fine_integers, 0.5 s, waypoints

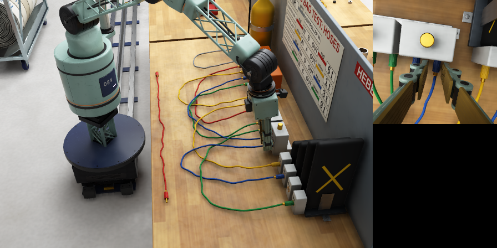R 1069 -188 858, 12 8 -99, 58 -82 0, 28. Base. Camera 1418 -1262 1895, -41 64 -65, 86 51 -4
106858,-18798,85759,-29463,-9387,-2107,2837,0,0,0

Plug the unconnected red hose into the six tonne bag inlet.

104816,-21097,89475,-29451,-9415,-2021,2839,17,-14,2
